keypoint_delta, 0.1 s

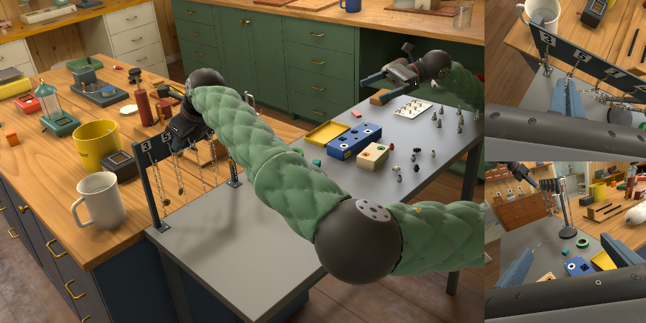R 328 593 1296, -96 19 -23, -24 -2 97, 110. L -227 542 992, -49 80 34, 56 0 83, 5. Camera 799, -6 52 85, 99 12 0

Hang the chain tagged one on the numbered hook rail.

R500500501500501499500501499 L519541499496496499501497507
